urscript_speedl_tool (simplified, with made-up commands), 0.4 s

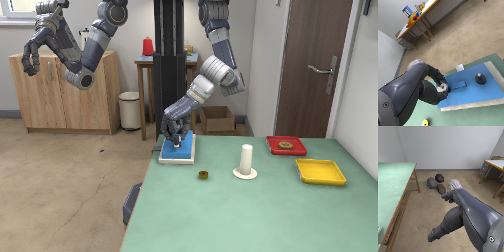R -420 179 903, 47 83 -31, -47 -7 -88, 96, tips 15 -12 123, 21 106 124, 4 106 125, -13 107 122, -28 104 102. L -37 384 841, 1 100 1, 98 -1 19, 16, tips 15 -29 124, 25 -59 126, 7 -61 125, -10 -42 56, -22 -42 51. Base. Camera 459, 0 38 92, 100 -1 0

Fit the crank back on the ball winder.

right: speedl(in_tool([0.000, 0.000, 0.000, 0.00, 0.00, 0.00]), a=5)
right: rq_move(0)
right: set_thumb([0.000, 0.000, 0.000])
right: set_index([0.000, 0.000, 0.000])
right: set_middle([0.000, 0.000, 0.000])
right: set_ring([0.000, 0.000, 0.000])
right: set_little([0.000, 0.000, 0.000])
left: speedl(in_tool([0.001, -0.001, 0.003, 0.00, 0.00, 0.00]), a=5)
left: rq_move(186)
left: set_thumb([-0.003, 0.028, 0.003])
left: set_index([0.001, -0.022, 0.003])
left: set_middle([0.000, -0.019, 0.003])
left: set_ring([0.000, 0.000, 0.000])
left: set_little([0.000, 0.000, 0.000])
set_base([0.000, 0.000, 0.000])
